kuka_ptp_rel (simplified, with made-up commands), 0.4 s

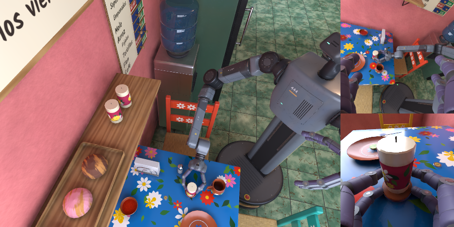R joints 31 44 -68 84 -139 2 -80, 657 -35 33, 68 57 -45, 64 -77 0, 48, tips 22 -33 175, 22 34 175, -22 39 176, -22 -40 176. L joints 4 64 37 129 -61 90 -88, 398 202 620, 32 -72 -62, -73 -61 32, 151, tips 22 88 176, 22 -88 176, -22 -88 176, -22 88 176. Torso joints 726. Camera 950 202 1302, -30 -50 -81, -85 52 0

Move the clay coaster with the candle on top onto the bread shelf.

R: PTP_REL {A1 -1.07, A2 2.94, A3 3.99, A4 6.60, A5 0.98, A6 4.83, A7 -0.58}
R: GRIP(33.7)
L: PTP_REL {A1 -0.01, A2 -0.08, A3 0.10, A4 0.08, A5 0.00, A6 0.07, A7 0.06}
